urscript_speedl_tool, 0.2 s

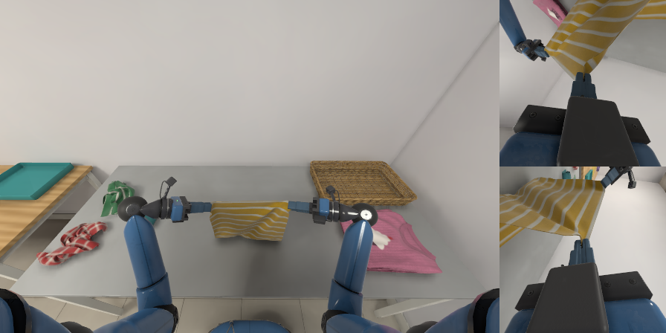R 154 519 359, -92 23 31, -30 -93 -22, 2. L -154 518 353, 85 43 32, -50 43 75, 2. Base. Head 0 42. Camera 1650, 0 67 74, 100 0 0

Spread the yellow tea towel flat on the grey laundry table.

speedl(in_tool([0.111, -0.056, -0.011, -0.03, -0.05, 0.24]), a=5) # right
rq_move(254) # right
speedl(in_tool([0.120, -0.036, 0.006, -0.03, -0.03, -0.14]), a=5) # left
rq_move(255) # left
set_base([0.000, 0.000, 0.00])
set_head([0.00, 0.00])
